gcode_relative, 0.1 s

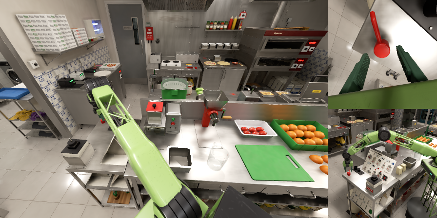R 1094 -118 48, 0 0 -100, -100 2 0, 62. Camera -1 131 871, 55 -58 -60, -73 -69 0

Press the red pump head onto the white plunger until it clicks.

G91 G1 X-0.2 Y0.1 Z-10.6 A0.2 B0.2 C-0.3 S61.7
